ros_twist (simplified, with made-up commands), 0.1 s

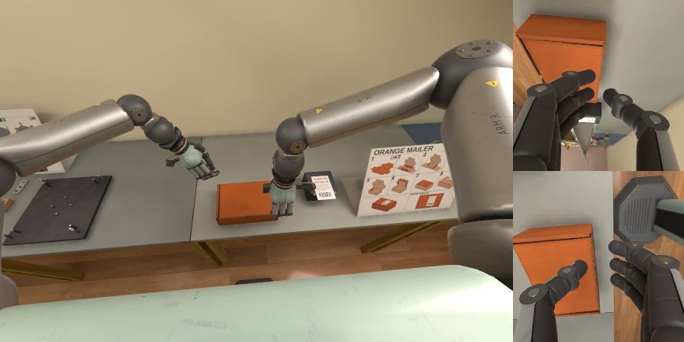R 397 -101 175, -3 1 -100, -100 -1 3, 26, tips 0 -22 145, 23 20 146, 0 21 147, -23 21 146. L 550 131 193, 1 -44 -90, 100 2 0, 10, tips 0 15 145, 23 -13 147, 0 -13 147, -23 -13 146. Base. Head -5 54. Camera 129 -3 762, 58 -5 -81, -8 -100 0

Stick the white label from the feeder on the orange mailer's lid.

right_twist: {linear: {x: 0.006, y: -0.105, z: -0.034}, angular: {x: 0.46, y: 0.15, z: -0.63}}
right_gripper: {position: 0.026}
right_thumb: {thumb_x: 0.000, thumb_y: 0.000, thumb_z: 0.000}
right_index: {index_x: 0.000, index_y: 0.000, index_z: 0.000}
right_middle: {middle_x: 0.000, middle_y: 0.000, middle_z: 0.000}
right_ring: {ring_x: 0.000, ring_y: 0.000, ring_z: 0.000}
left_twist: {linear: {x: 0.000, y: 0.000, z: 0.000}, angular: {x: 0.00, y: 0.00, z: 0.00}}
left_gripper: {position: 0.010}
left_thumb: {thumb_x: 0.000, thumb_y: 0.000, thumb_z: 0.000}
left_index: {index_x: 0.000, index_y: 0.000, index_z: 0.000}
left_middle: {middle_x: 0.000, middle_y: 0.000, middle_z: 0.000}
left_ring: {ring_x: 0.000, ring_y: 0.000, ring_z: 0.000}
cmd_vel: {linear: {x: 0.000, y: 0.000}, angular: {z: 0.00}}
head: {pan: 0.00, tilt: 0.00}
